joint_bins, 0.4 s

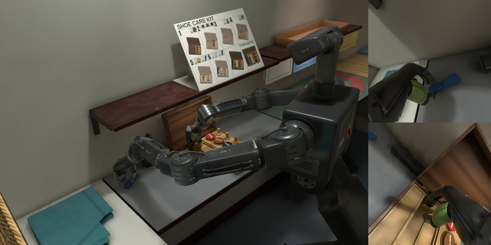R joints 70 7 -78 79 37 -93 73, 547 14 61, -11 -10 -99, 99 -14 -10, 25, tips 15 26 125, 24 66 126, 7 66 126, -10 41 63, -22 40 58. L joints 76 39 -86 60 54 -54 53, 673 343 37, 0 0 -100, -94 -34 0, 26, tips 15 -27 125, 24 -67 125, 6 -68 125, -10 -40 66, -21 -39 60. Torso joints 393. Base. Camera -245 1056 913, 56 -68 -48, -79 -60 -6

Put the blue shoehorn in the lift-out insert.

128 129 128 131 127 127 130 62 128 129 128 128 128 128 128 128 128 128 128 130 128 128 129 128 128 128 128 128 128 128 69 128 128 128 128 128 128 128 128 128 128 128 128 128 128 128 128 128 128 128
